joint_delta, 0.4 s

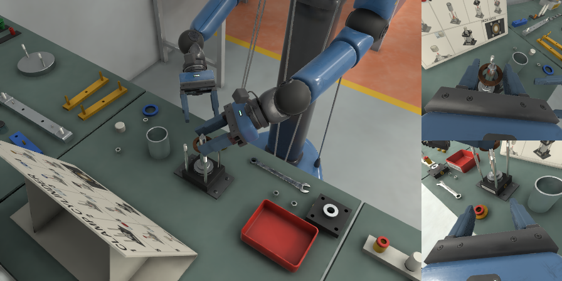R joints -5 -20 97 63 -40 103, 430 -54 926, 62 63 -46, 71 -70 0, 70. L joints -6 -5 95 50 -46 120, 544 40 990, 63 -63 -46, -71 -71 -1, 48. Torso joints 827. Base. Camera 977 389 1599, -54 -41 -74, -59 80 -1

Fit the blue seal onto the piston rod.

R790541452533248339500 L541514643418350625490 B500500500
